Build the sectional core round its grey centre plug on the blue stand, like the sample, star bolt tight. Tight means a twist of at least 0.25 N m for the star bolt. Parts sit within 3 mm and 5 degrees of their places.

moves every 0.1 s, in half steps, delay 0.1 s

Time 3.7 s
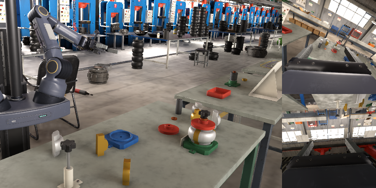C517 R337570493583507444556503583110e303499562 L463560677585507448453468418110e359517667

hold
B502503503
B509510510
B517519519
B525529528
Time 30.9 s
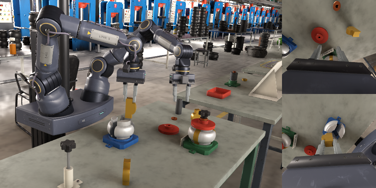C517 R496591532500600500401500512027e420514519 L562602579502599487597501523050e516528648

L601510558520486504500
L583514547516488503500
L551522530510494502500
L524528513506498499500
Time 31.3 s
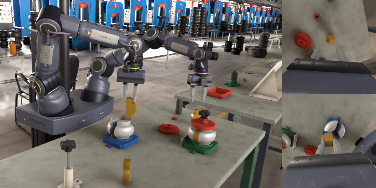C517 R496591532500600500401500512027e420514519 L579605588499600498595501530050e521536643

L505518505
L500506500
R498496502
hold
hold
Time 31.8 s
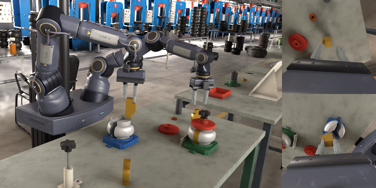C517 R496591532500600500401500512027e420514519 L581608589500600500595500531050e523539641

hold
L496498499
R496496499
L496498499
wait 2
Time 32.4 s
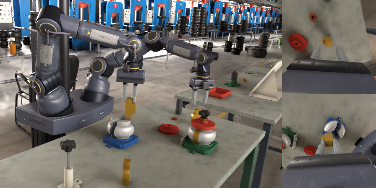C517 R495591532500600500401500512027e420514519 L581608589500600500595500531050e523539641

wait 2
R496500501498500498500
R496504501
R496506501
R498508502
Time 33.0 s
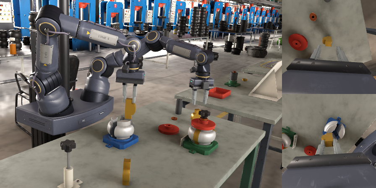C517 R495592532501600499401501511027e419514519 L581608589500600500595500531050e523539641

R498508500
R498506500
hold
hold
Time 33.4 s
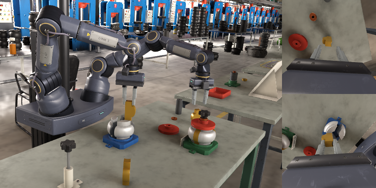C517 R495594532501600500401501512027e420515519 L581608589500600500595500531050e523539641

hold
R498514502 L496516501
R498534502 L495536503e511516506
R498554502 L495548503
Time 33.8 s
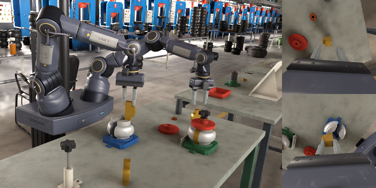C517 R495595532501600499401501512027e420515519 L581609589500600500595500531050e523539641

R500558500 L496540501
R498558502 L496530501
R498548502 L496516501
R498534500 L496506501
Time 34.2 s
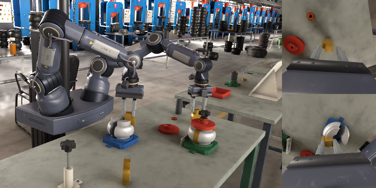C517 R495610532500600500401501512027e426518516 L580619589500600500595500531050e525542642

R498522500 L498500502
R500508500
hold
hold
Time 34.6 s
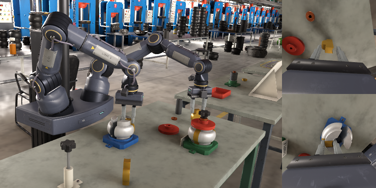C517 R495614532500600500401500511027e427519516 L580619589500600500595500531050e525542642

R500500502500502500510 L498498500500500500465
hold
hold
L498498502
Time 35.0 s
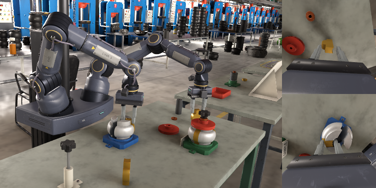C517 R496614532500600500401500512037e427520516 L580619589500600500595500531038e525542642

hold
hold
hold
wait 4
R498470500500494500500e488498498 L481472492500508500500
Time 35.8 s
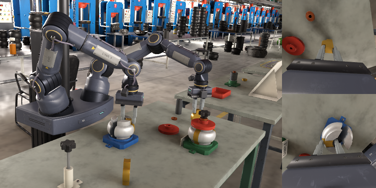C517 R495614532500600500401500512037e427519516 L580619589500600500595500531026e525542642

R497442493500486500513e478492500 L461450482500518500500
R496430467500468498500e471494494 L430436464498532500500
R498436436500448500500 L403438453500544500500
R499462410500438500500 L391446444500548500500
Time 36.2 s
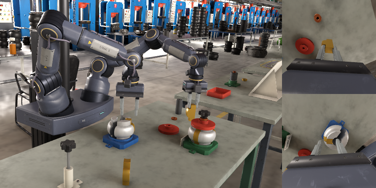C517 R496602525501600500401501489050e421518514 L567609583500600500600500509026e520534643

R502486396500436500500 L391452442500548500500
R501500390500434500500 L389454442500550500500
R501502390500434500500 L389456444500550500500
R501504392498434500500e504544458 L387456443500550500500e481482480
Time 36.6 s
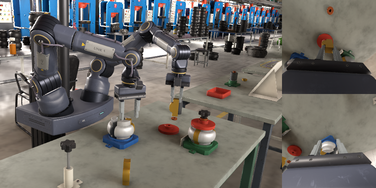C517 R496600505500600501413501450050e419522509 L547601571501600500597500477026e515527642

R501504392498434500500e508548459 L387456443500550502500
R501504390498434500500e514550462 L387458443500550502500
R501502388498434500500 L385460443500550500500
R500504394498434500500 L387462443500548500500
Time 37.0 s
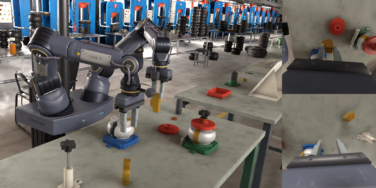C517 R497601479500600501451501413050e421534499 L520592557500600500580500440026e509523635

R503506393498434500500 L385462443500550500500
R502510407498442500500 L389468444500548500500
R502516427498452500500 L390476446500548502500
R500524457498470500500 L401492452500542502500
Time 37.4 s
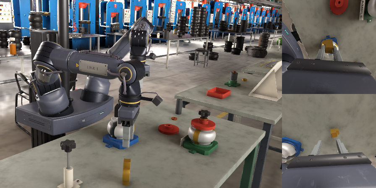C517 R498603460500600501488501401050e426543495 L499586546501600501557500418026e505522626

R501528482 L420510462498534500500
R500518498 L453524481498520500500
L482530497
R501498504 L500518502500502500500
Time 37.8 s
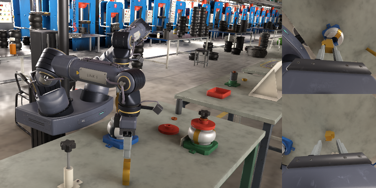C517 R498608455500600500497500400050e429548494 L485589539500600500538500408026e501524616

L502504502
hold
L499496504
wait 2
R499496506 L501496504
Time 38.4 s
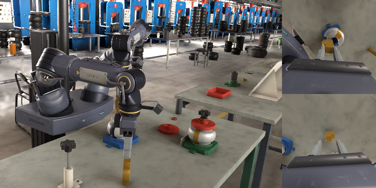C517 R498608455501600500497500400050e429548494 L485591539500600500538500407026e502524615

R501496506 L503496507
hold
hold
hold
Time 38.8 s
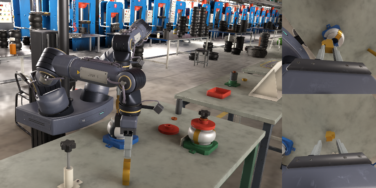C517 R498608456501600500497500400050e429548494 L485591539500600500538500407026e502524616

hold
L495498503500500502500
L495500503
L497504504e509510498
L499506504
L499508504
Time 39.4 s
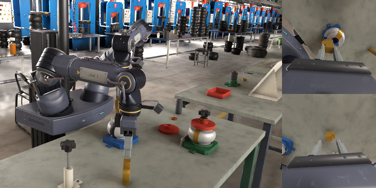C517 R498608456501600500497500400050e429548494 L485592539500600500538500407026e502525616

L500504502
hold
hold
R497518504 L499514504
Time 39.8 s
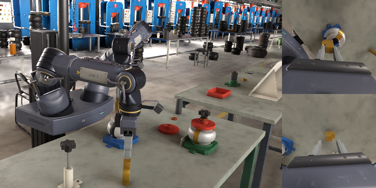C517 R498608456501600500497500400050e429548494 L485594539500600500538500408026e503526615

R497536504500498500500 L499536504
R497546504 L499554504
R497540504e498524487 L500558502
R497530504 L497558504
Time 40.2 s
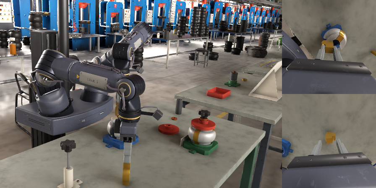C517 R498614456501600500497500400050e429550493 L485601539500600500538500407026e504528614

R500518502 L499550504
L499534506
R497500504 L499520504
L497508504
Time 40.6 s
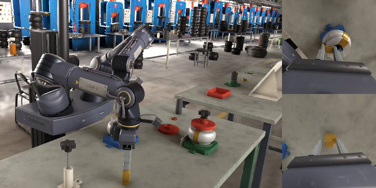C517 R498619456500600500498500400050e428552492 L485613539500600500538500407026e506532612

hold
hold
R499498504500500500465 L499500504500500500510
hold
hold
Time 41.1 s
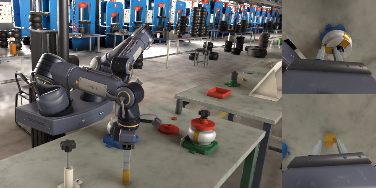C517 R498619456501600500497500400050e428552492 L485614539500600500538500408026e506532611

R500498502
hold
hold
hold
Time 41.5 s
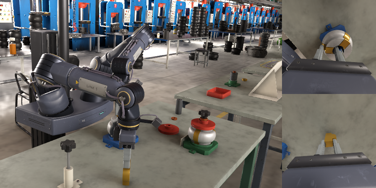C517 R498619456500600500497500400027e428552492 L485614540500600500538500407036e506532611

hold
R497470516500504500500 L506464509500500498500
R493446535500510500500 L518432524501502494521
R489428567498518500500 L542432555505504487500
R484426595498524500500 L571454587508506481500e506464573
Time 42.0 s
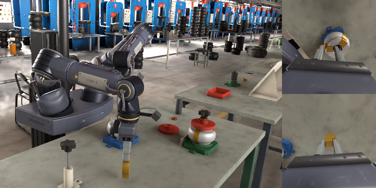C517 R497613460500600500492500400027e426548493 L488606543503600501537500407036e505528615

R481430610500528500500 L588472605508508479500e509466587
R479436616500530500500 L591482609509508477500e505468591
R480440614500528500500 L589490607509508477500
R480440614500528500500 L588494605509508477500
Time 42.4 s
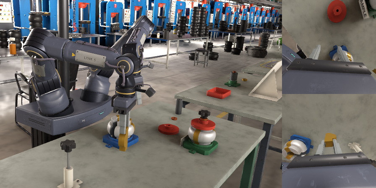C517 R493600483500600500472500404027e417533499 L506600564519598506532500405057e506520632

R480444614500528500500 L588498605506506479500
R479444618500530500500e475452542 L591498607507506477500
R479450616500528500500 L587500607507508477500
R479458616500528498500 L588500605507508477500
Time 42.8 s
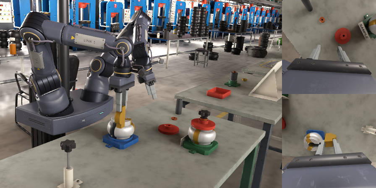C517 R488588510500600499451500413027e410518510 L527600589536593510526500403057e500513655

R480480604502524498500 L590500605507506477500
R484502584502520500500 L590502605507506477500
R490522549500512500500 L590504605505508476500e467490555
R496528520 L588504601505508476500
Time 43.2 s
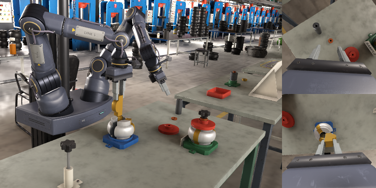C517 R484588527501600500439500421027e408513516 L546601611552585511521500402057e492510667

R498518502 L578506591504506478500
R498504500 L565508574503506482500
R500496500500500500500 L544518547
L524524523
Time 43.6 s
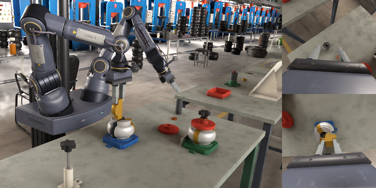C517 R484591527501600500438500421027e408514516 L560604627561578510517500401057e489510672

L509518506500500498500
hold
hold
hold
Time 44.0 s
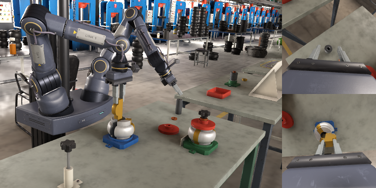C517 R484591527501600500438500421027e408514516 L561606627562578511517500401057e491511672

R498496502
hold
R496498499 L498498500
hold
L496498497
L498498500
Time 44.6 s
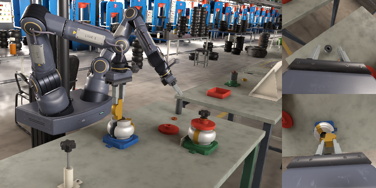C517 R484591527501600500438500421027e408514516 L561606627562578511517500401057e492511672

hold
hold
R496498499
R494500499
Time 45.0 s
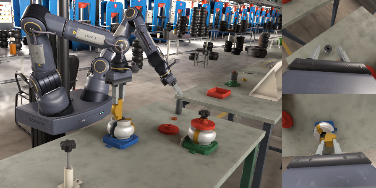C517 R484591527501600500438500421027e408514516 L561606627562578511517500401057e492511672

R494502499
R496504501
R498508502
R498508502
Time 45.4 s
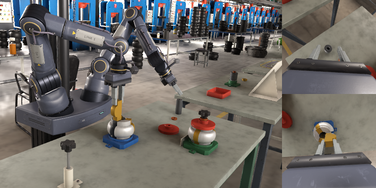C517 R484593527501600500438500421027e408514515 L561606627562578511517500401057e492511672

R498504500
R498500500
hold
hold
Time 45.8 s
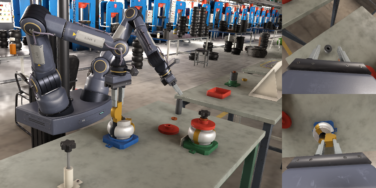C517 R484594527501600500438500421027e408514515 L561606627562578511517500401057e492511672

R498516502 L502516502
R498536502 L507534503
R498552502e519522477 L511544504
R498558502e521524476 L511538504
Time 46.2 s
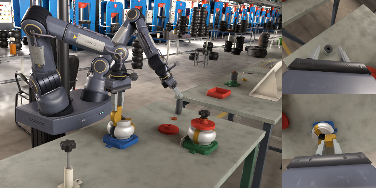C517 R484601527501600500438500421027e411517513 L563612628562578511517500401057e496513671

R498558502e522522480 L506528503
R498550500e521518486 L502516500
R498534500500500500500 L500506500
R496522501
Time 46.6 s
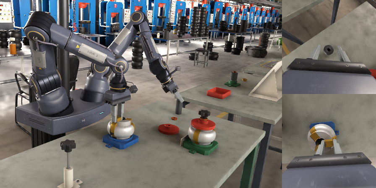C517 R484612527501600500438500421027e414520510 L564616628562578511517500401057e500515670

R496508499
L498498502
R498500500500500500510 L498498502500500500465
R498500500500500500509
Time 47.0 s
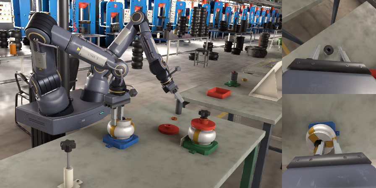C517 R483614527501600500439501421027e415521509 L564616628562578511517500401057e500516670

hold
hold
hold
hold
